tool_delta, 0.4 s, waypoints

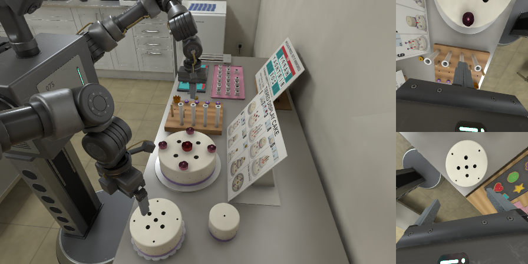R -180 535 349, 0 100 0, 82 0 -58, 110. L -21 553 861, 0 100 0, -98 0 17, 0. Base. Camera 1579, 0 66 75, 100 0 0

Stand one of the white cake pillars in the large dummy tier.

R501500500 L463508552500500500536 B500500500
